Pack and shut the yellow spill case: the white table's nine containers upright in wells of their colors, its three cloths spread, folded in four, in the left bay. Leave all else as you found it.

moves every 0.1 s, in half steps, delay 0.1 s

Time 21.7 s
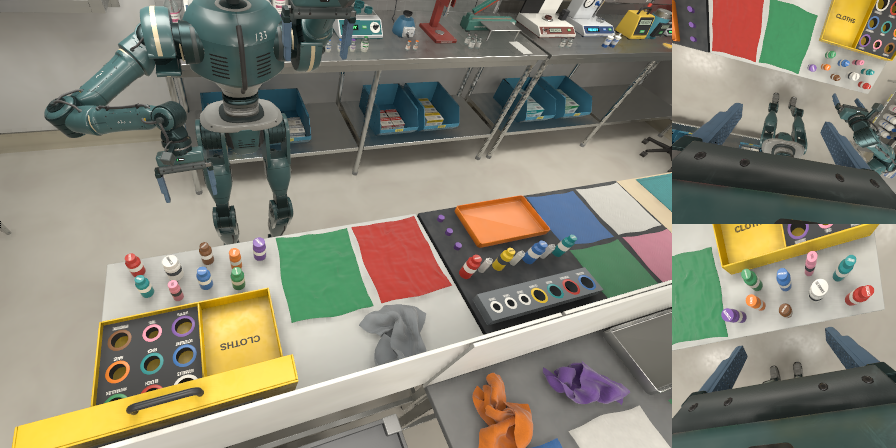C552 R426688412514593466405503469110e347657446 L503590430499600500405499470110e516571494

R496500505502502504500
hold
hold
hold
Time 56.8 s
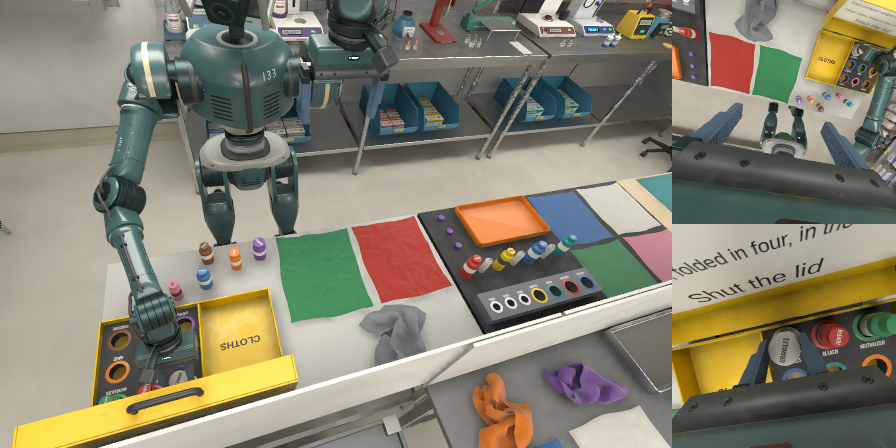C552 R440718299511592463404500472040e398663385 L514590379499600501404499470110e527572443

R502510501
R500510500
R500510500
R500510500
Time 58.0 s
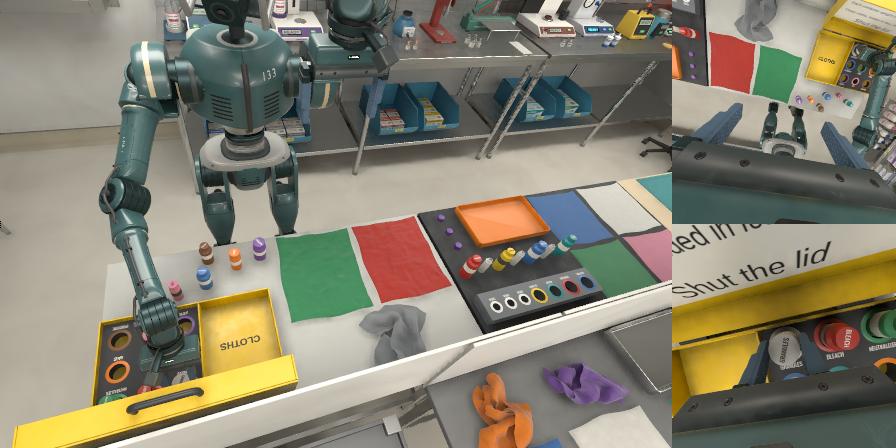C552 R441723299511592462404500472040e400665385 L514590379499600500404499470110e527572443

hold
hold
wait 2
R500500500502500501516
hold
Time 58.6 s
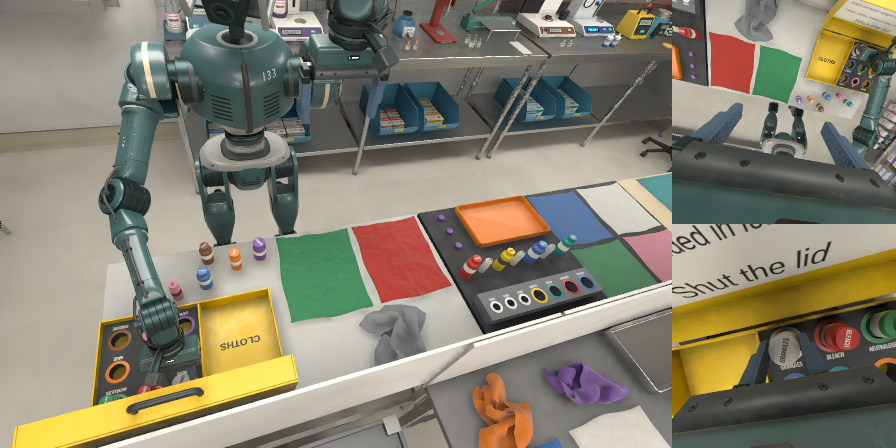C552 R441723299511592462404500472040e400665385 L514590379499600500404499470110e527572443

hold
hold
hold
hold
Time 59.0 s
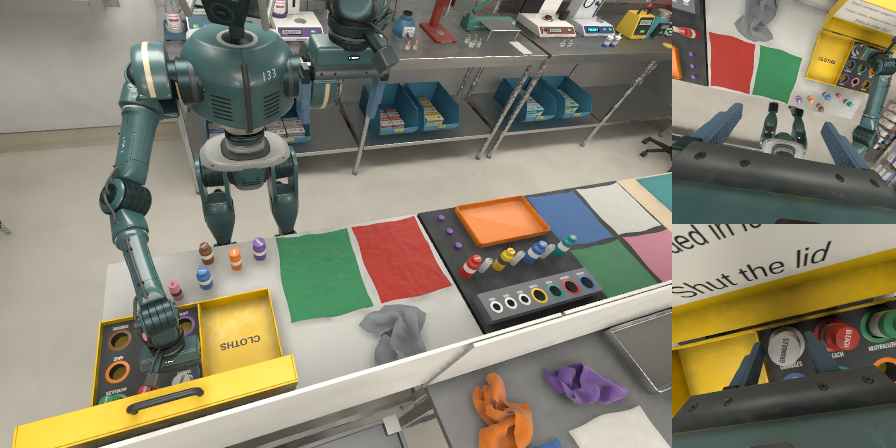C552 R441723299510592463404500472056e400664385 L514590379499600500404499470110e527572443

R500480500
R499458502
R494438508498500499500
R486430520498500499495
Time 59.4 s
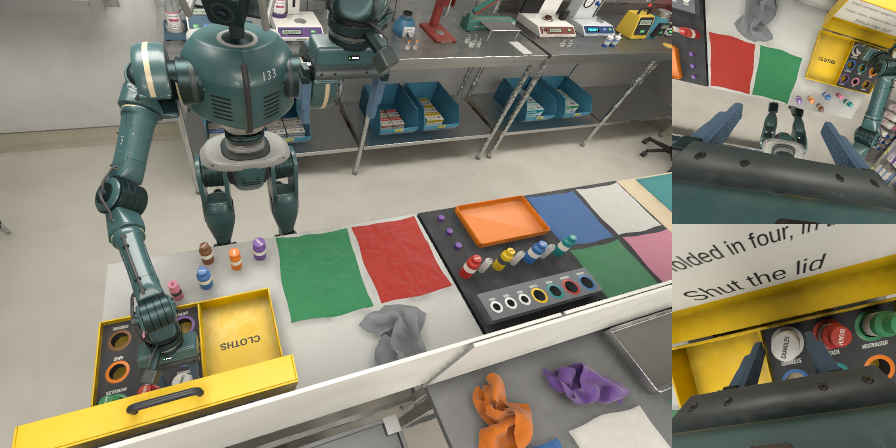C552 R441717299511592463404500472056e398664385 L514590379499600501404499470110e527572443

R468448544503500500500
R453474565507500501495
R447494575509500502500
R447498575509500502500
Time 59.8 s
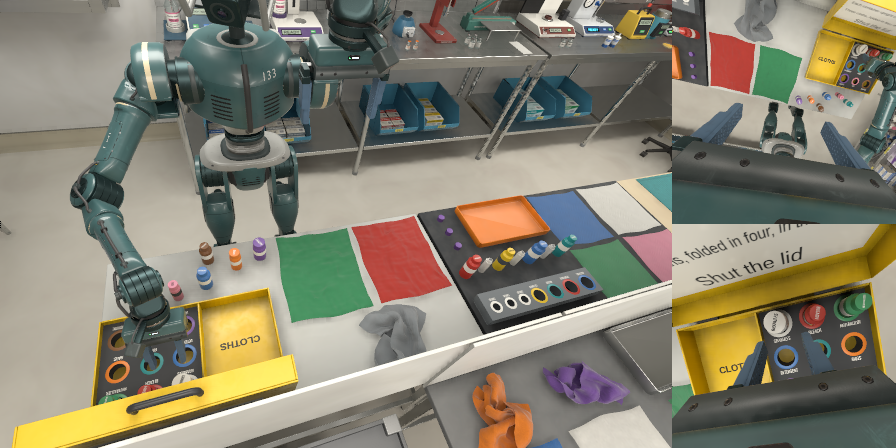C552 R433708310511593465404500472049e384665387 L514590379499600501404499470110e527572443

R448500577507500501500e418504535
R447500578507500501500
R446502580509500502500
R447502578509498502500
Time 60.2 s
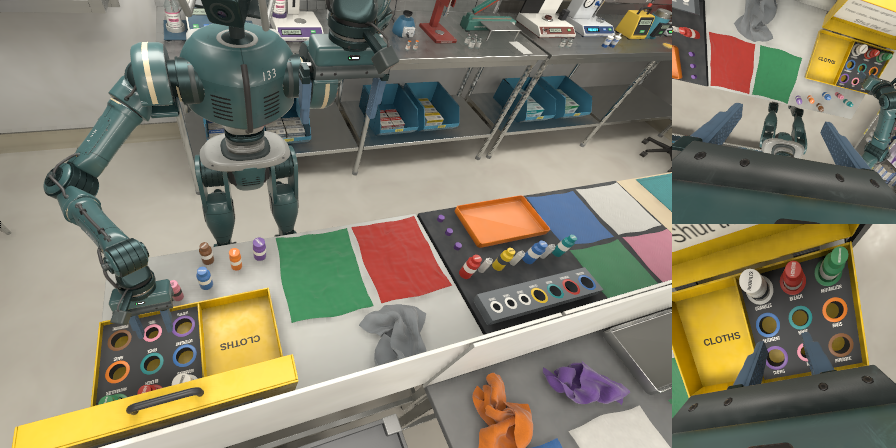C552 R423708324510594469404500472049e366666395 L514590379499600501404499470110e527572443

R447500575509498502500
R445500577509500502500
R447500578509500502500
R447502578509500502500
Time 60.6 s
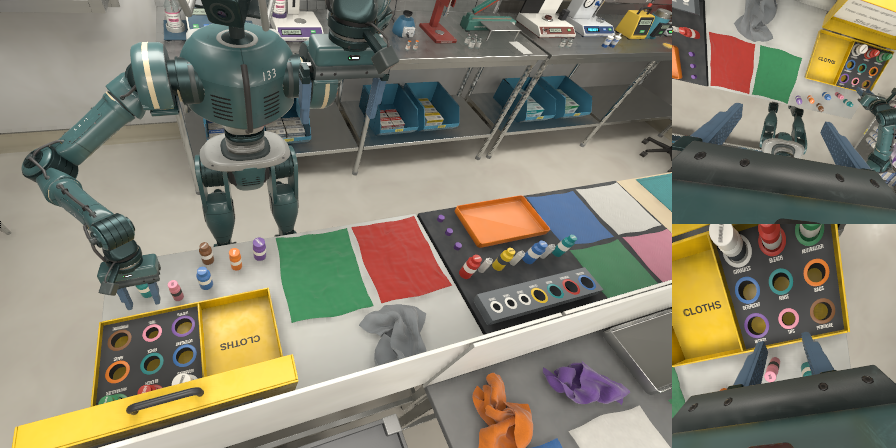C552 R410707343508596475404500471049e351664405 L514590379499600501404499470110e527572443

R447502575509500502500
R449506575509500502500
R457526563506500502500
R467546548
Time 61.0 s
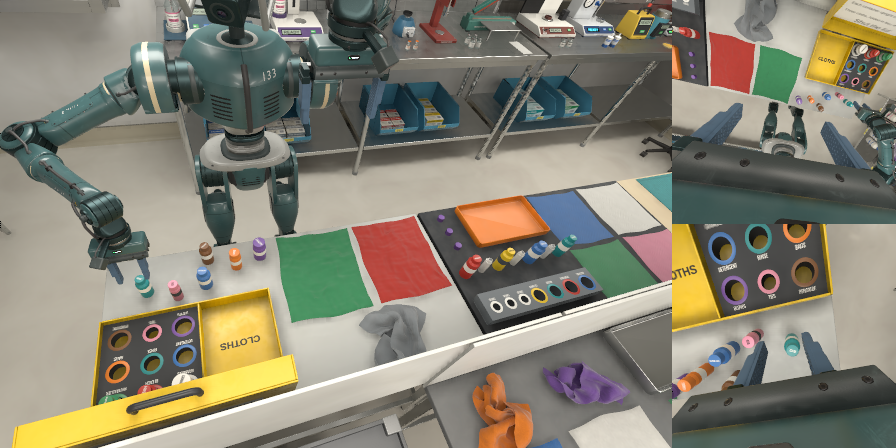C552 R400708358507598479404500471049e338656416 L514590379499600501404499470110e527572443

R482550527
R494540508
R500522500
hold
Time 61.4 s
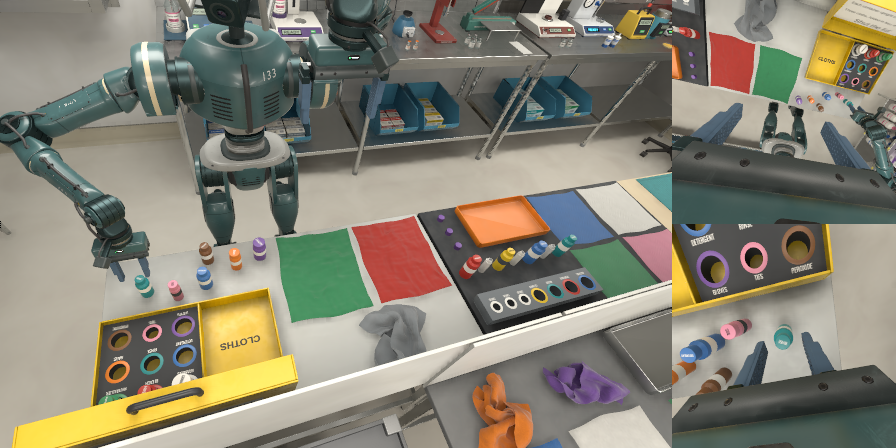C552 R396718364506598481404500471049e334653421 L514590379499600501404499470110e527572443

hold
hold
R501508498
R503518500
R503528503
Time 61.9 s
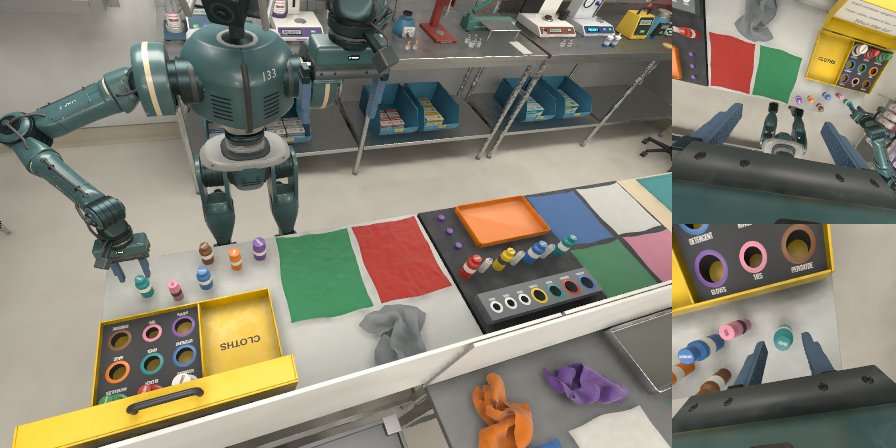C552 R396719364506598481404500471049e334654421 L514590379499600500404499470110e527572443

R503532503502500501500
R503528503
R502518501
R500508500
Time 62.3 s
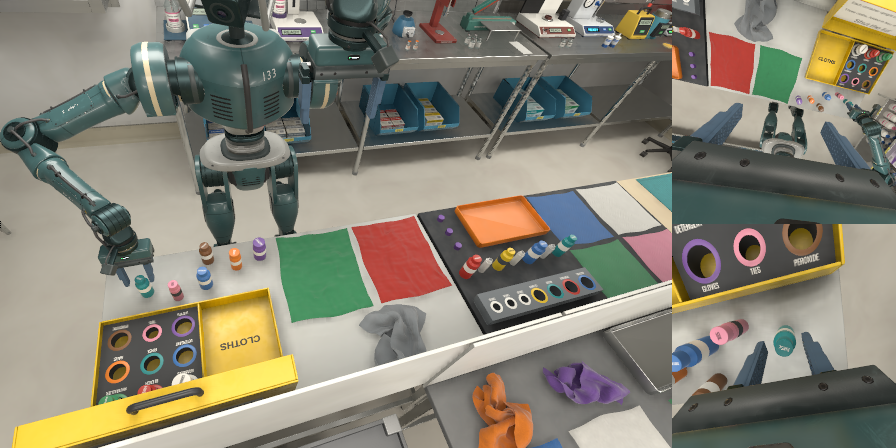C552 R397724365506598481404500471049e336657420 L514590379499600500404499470110e527572443

hold
hold
R500500500500500500495
hold
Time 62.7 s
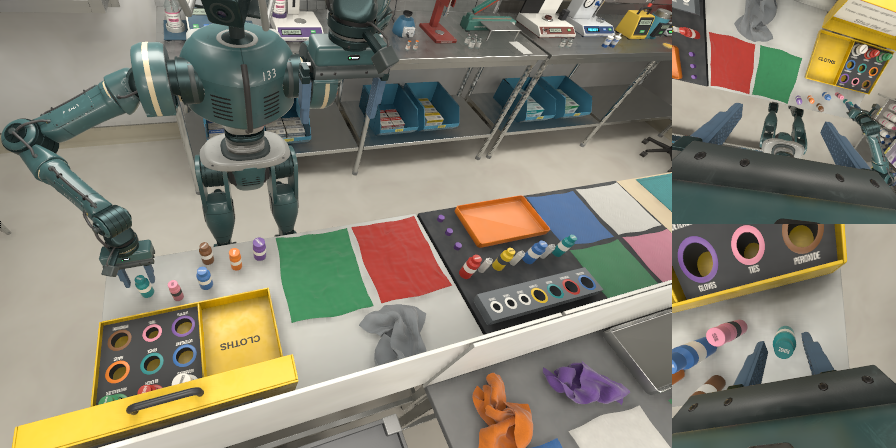C552 R397726365506598481404500471049e336657420 L514590379499600500404499470110e527572443

R500500500500500500495
hold
R500500500500500500495
hold
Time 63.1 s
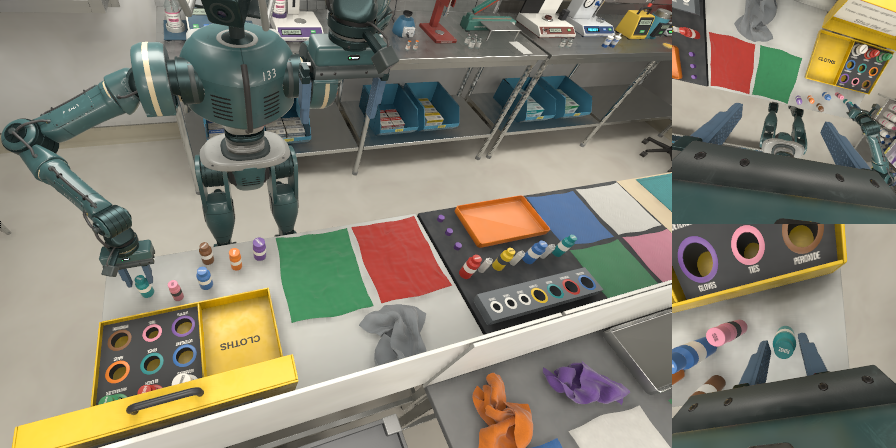C552 R397726365506598481404500471035e336657420 L514590379499600500404499470110e527572443

R500500500500500500495
hold
R500500500500500500495
hold
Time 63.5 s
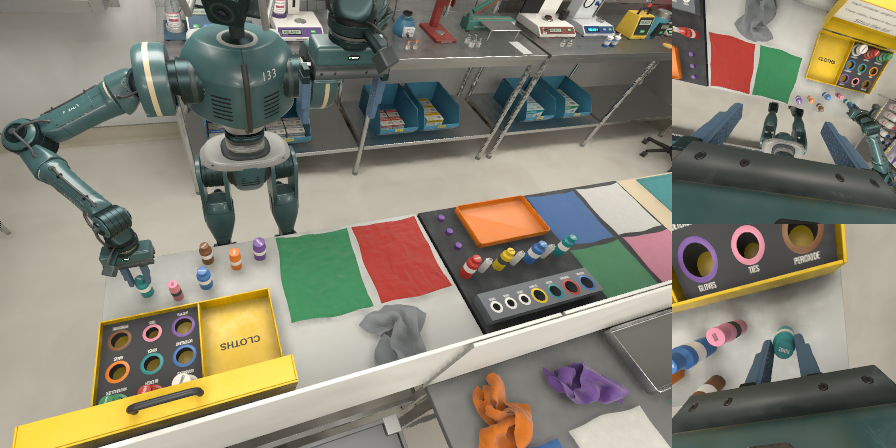C552 R397726365506598481404500471030e336657420 L514590379499600500404499470110e527572443

R500500500500500500495
hold
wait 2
R500484500500500500495
R500462500
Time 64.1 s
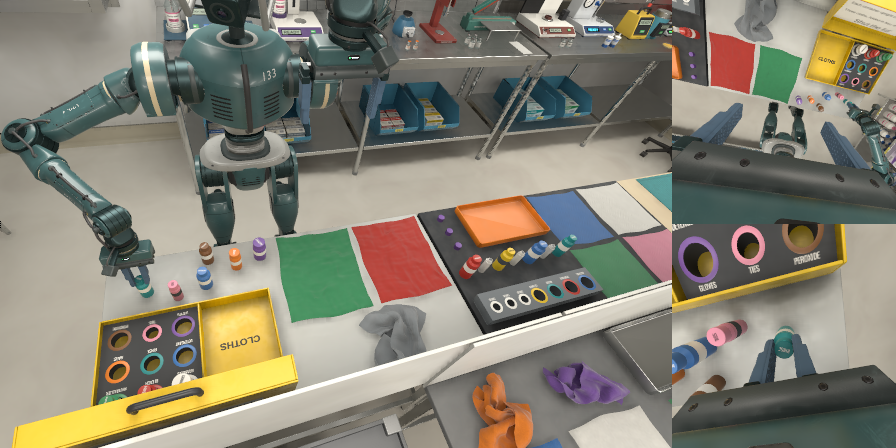C552 R397726365506598481404500471023e336657420 L514590379499600500404499470110e527572443

R501436498
R501422493
R508424478e504484483
R515436458
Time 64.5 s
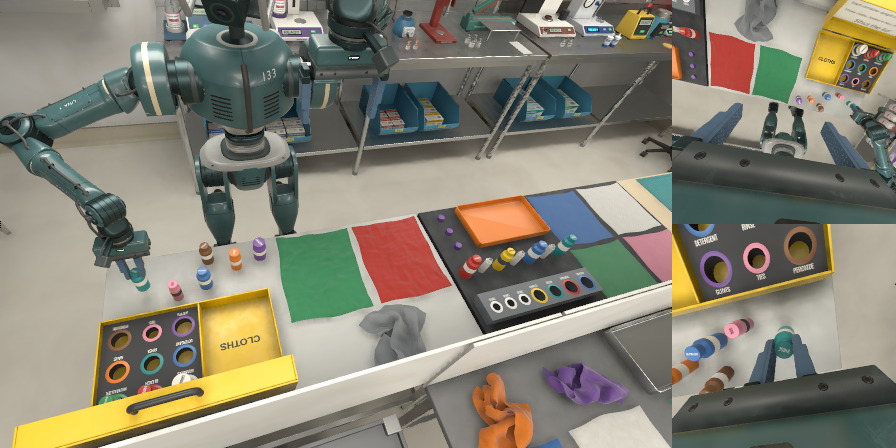C552 R397716365506598481404500471023e334653420 L514590379499600501404499470110e527572443

R523460438
R528480427
R530492421
R532496419
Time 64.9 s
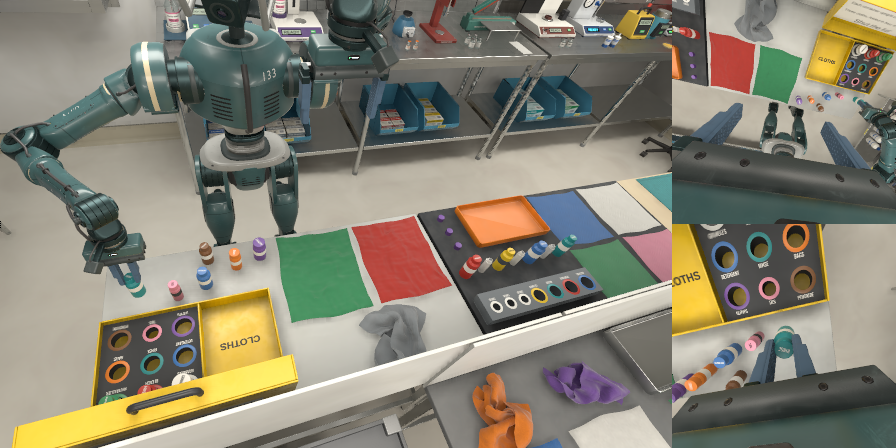C552 R401704352506598482404500471023e342657411 L514590379499600500404499470110e527572443

R532496419
R532496419498500499500
R532498419
R530498418
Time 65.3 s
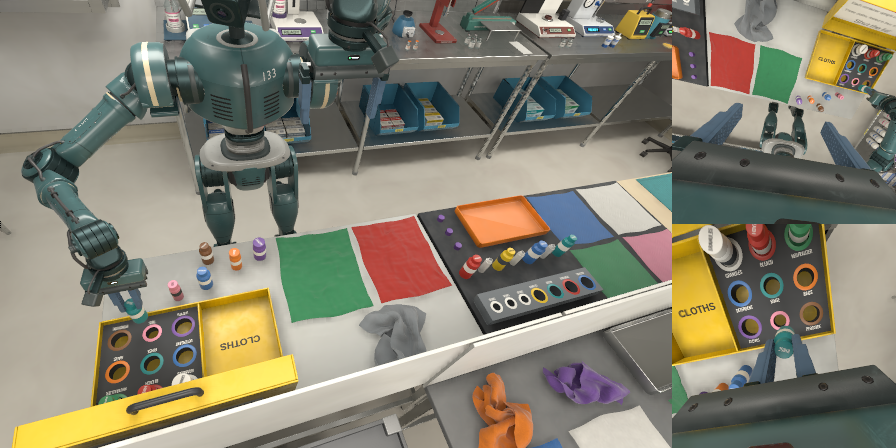C552 R408703335506598482404500471023e356662400 L514590379499600500404500470110e527572443

R529502420
R529510425
R521536444
R513560466
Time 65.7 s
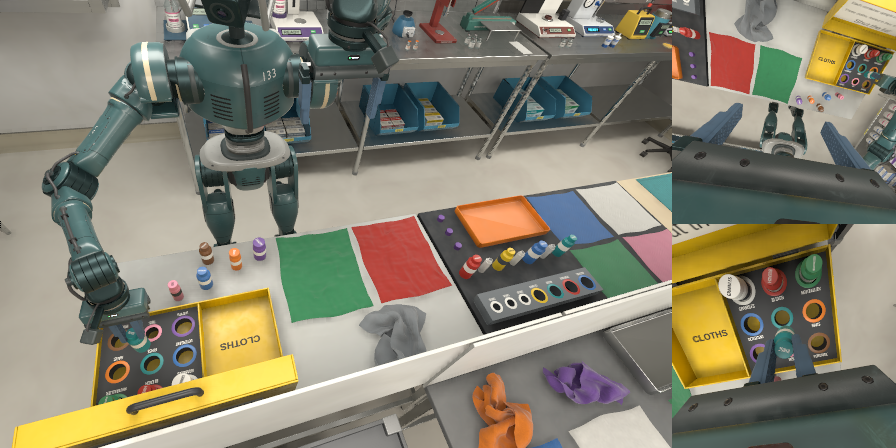C552 R415704318506598482404501471023e371662390 L514590379499600500404500470110e527572443

R504560485
R500544494
R497522500
R499506502
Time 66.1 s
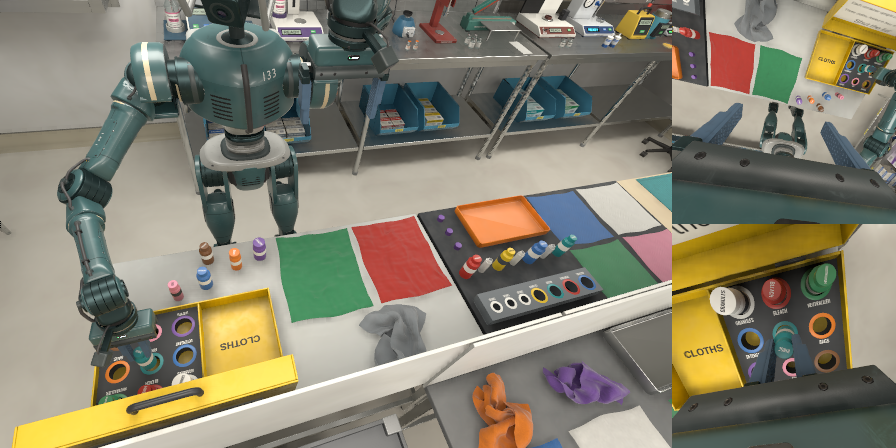C552 R416714313506598481404500471023e377664389 L514590379499600500404499470110e527572443

hold
hold
R502500501
R503500503
R503502503
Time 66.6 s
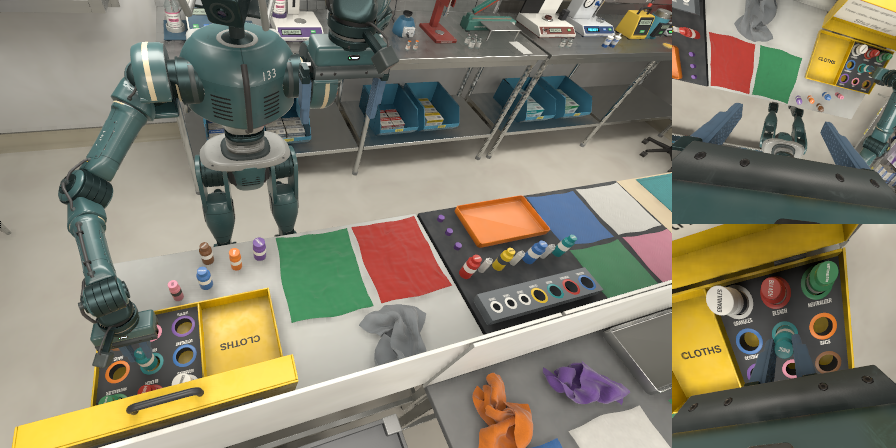C552 R417716313506598481404500471023e377665389 L514590379499600501404499470110e527572443

R502504501
R502508501
R500510500
R500510500
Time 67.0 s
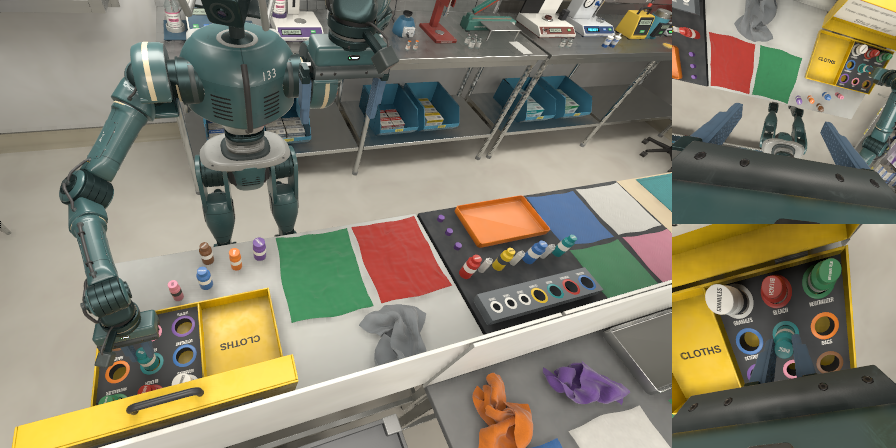C552 R417717313506598481404500471023e377665390 L514590379499600501404499470110e527572443

R499510502
R500512503
R500512500
R500512500
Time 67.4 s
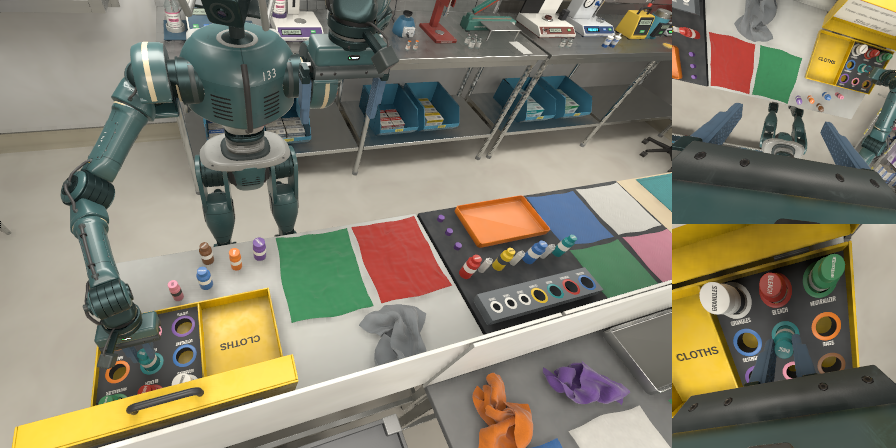C552 R417719314506598481404500471023e377666390 L514590379499600500404499470110e527572443

R500510500
R500510500
R500510500
R500512500
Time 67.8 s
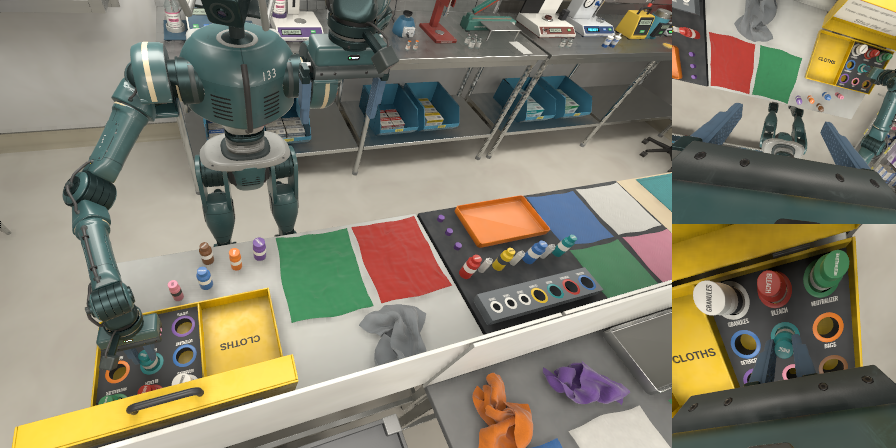C552 R417722313506598481404500471023e378667390 L514590379499600500404499470110e527572443

R502510501
R502508501
R500506500
R500500500
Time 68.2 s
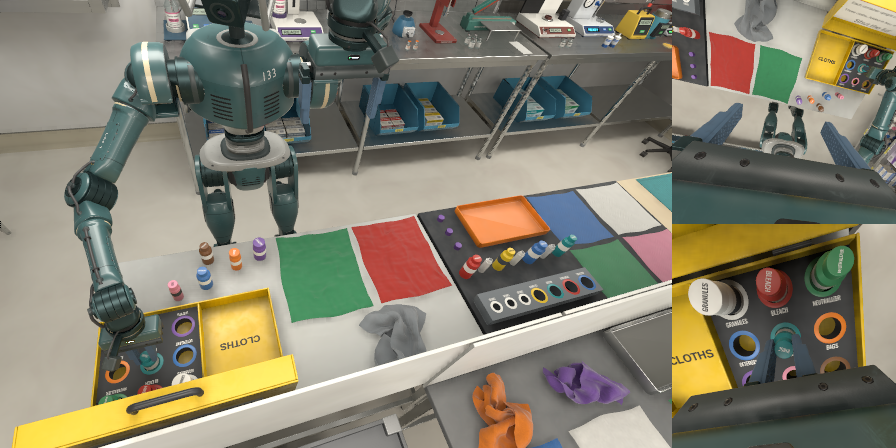C552 R417723314506598481404500471023e378668390 L514590379499600500404499470110e527572443

hold
hold
hold
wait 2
R498500499500500500518
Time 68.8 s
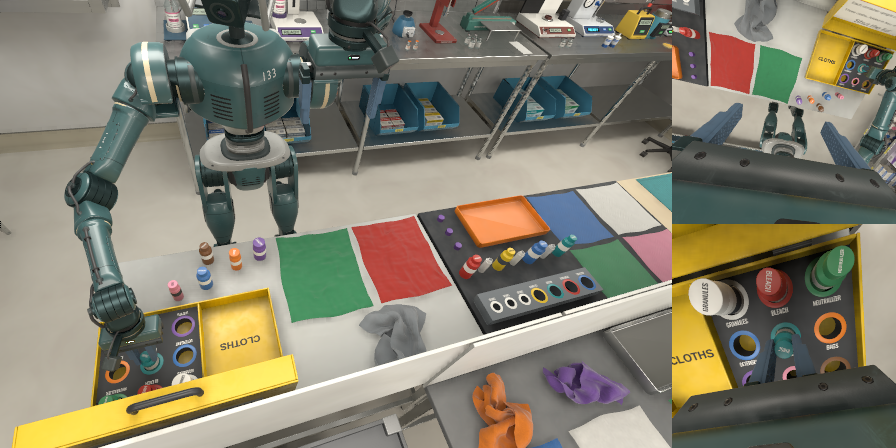C552 R417723314506598481404500471023e378668390 L514590379499600500404499470110e527572443

hold
hold
hold
hold
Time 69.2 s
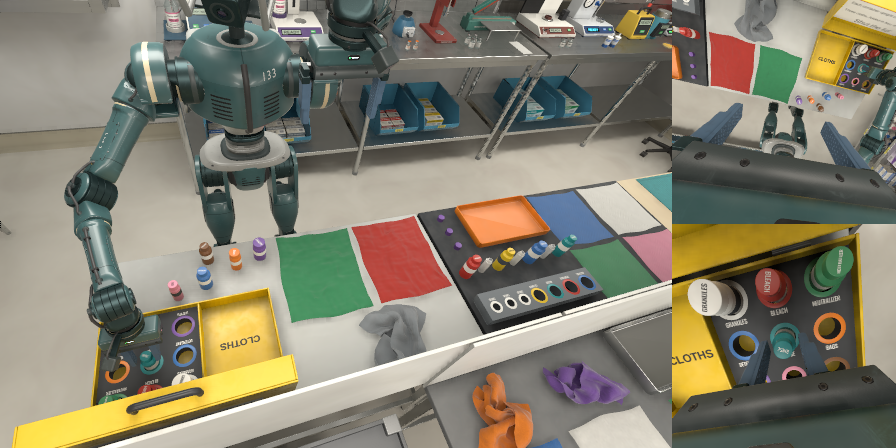C552 R417723313506598481404500471041e378668390 L514590379499600500404499470110e527572443

hold
R502480501
R503456503
R505434512
R509428529500502500510
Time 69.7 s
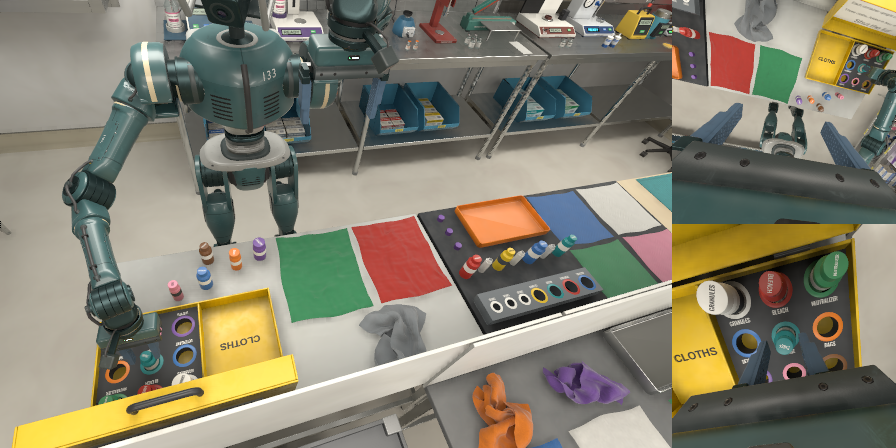C552 R417719314506598481404500471041e377666390 L514590379499600501404499470110e527572443

R516448555503502500500
R524478580504500501500
R527494591
R528498594
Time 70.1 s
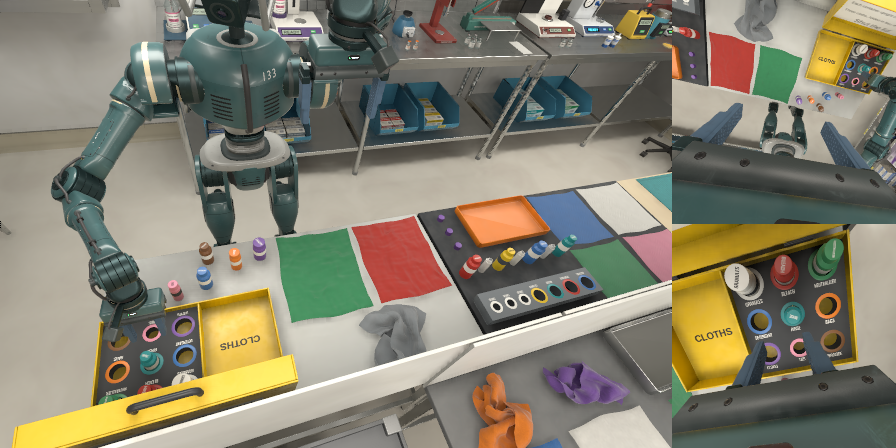C552 R421708325506598482404500472051e371666393 L514590379499600501404499470110e527572443

R528498594504500501500
R529500593
R529500593e483510517
R528500594504500501500e487510515
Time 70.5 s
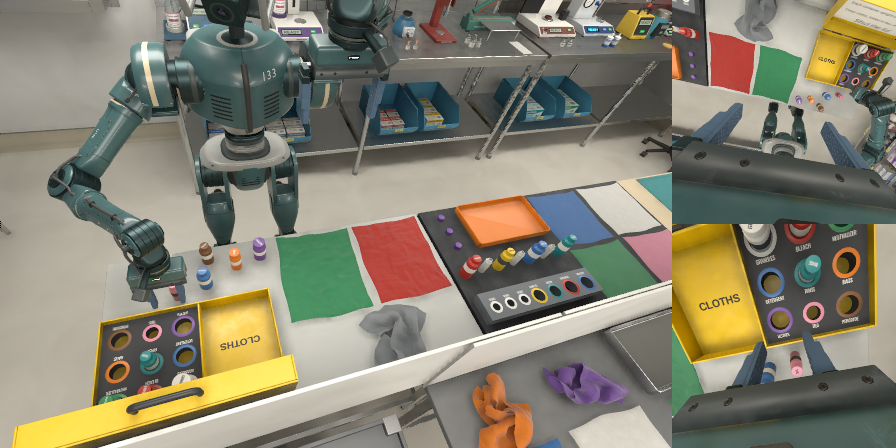C552 R426707343505598483404500471051e365670398 L514590379499600501404499470110e527572443

R529500593e494514513
R529504590
R525524579503500500500
R519544561
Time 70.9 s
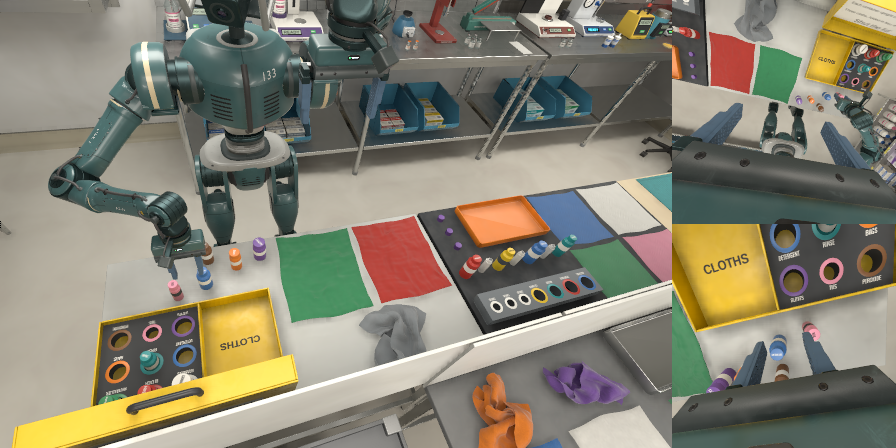C552 R433708365505599485404500471051e363673401 L514590379499600501404499470110e527572443

R511550536
R505542512
R502524501502500501500
hold
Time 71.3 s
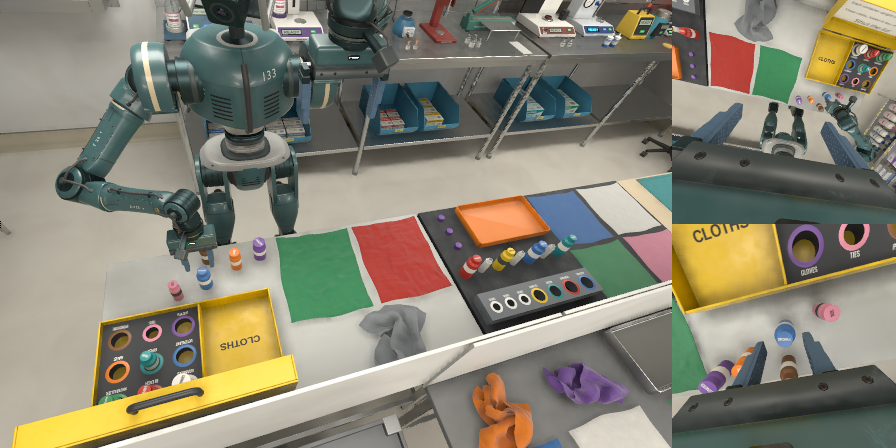C552 R435717374505599486404500471051e363677405 L514590379499600501404499470110e527572443

hold
hold
R498508499
R498518499
R499530502
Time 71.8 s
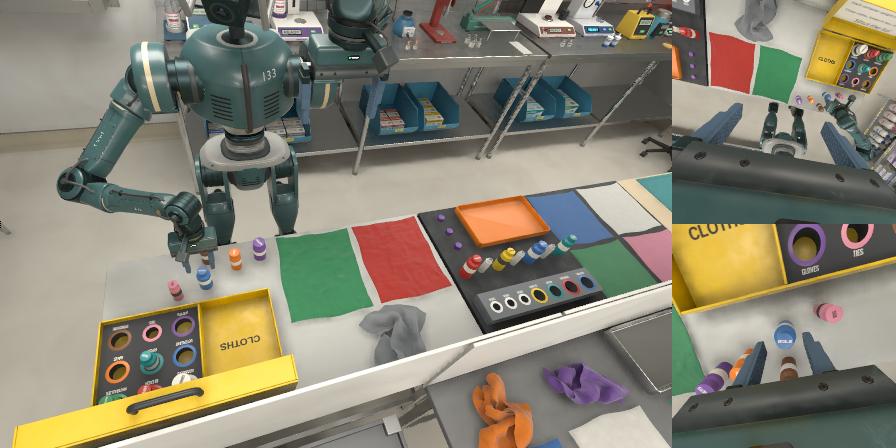C552 R435718374504599486404500471051e363678405 L514590379499600500404499470110e527572443

R502534501
R500530500
R500520500
R499510502498500499500
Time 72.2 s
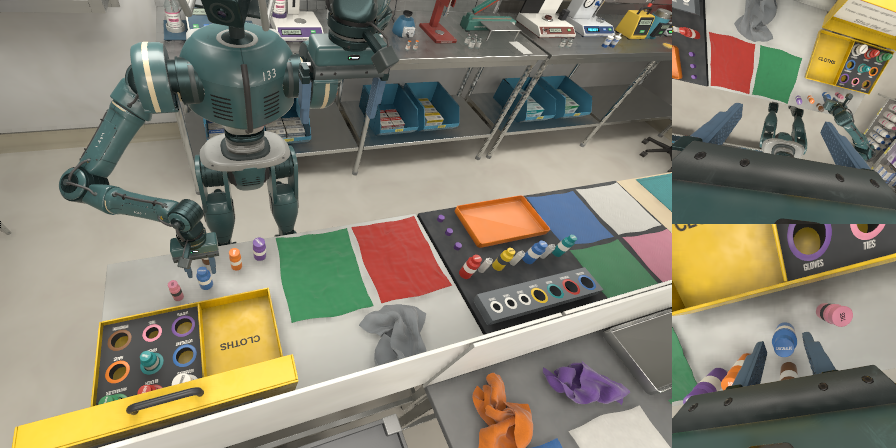C552 R435725374504599486404500472051e363679407 L514590379499600500404499470110e527572443

R500502500
hold
R501498498500500500495
hold
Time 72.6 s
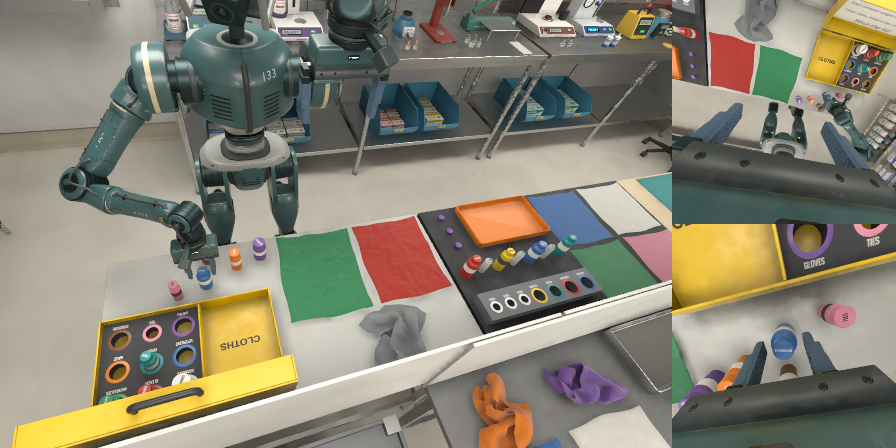C552 R435726374505599485404500472051e363680407 L514590379499600500404499470110e527572443

R500500500500500500495
hold
R500500500500500500495
hold
